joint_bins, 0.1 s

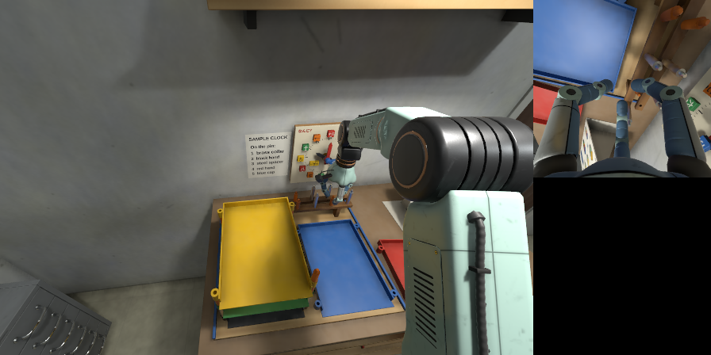R joints 12 29 81 2 61 2, 536 -112 180, -1 1 -100, 97 -25 -1, 32, tips 0 -24 146, 21 11 146, -21 12 147. Torso joints 253. Base. Head -8 40. Camera 58 199 710, 75 -10 -65, -13 -99 0

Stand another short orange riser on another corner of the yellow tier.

130 136 117 129 130 122 58 128 128 128 128 128 128 128 128 128 128 128 128 128 128 128
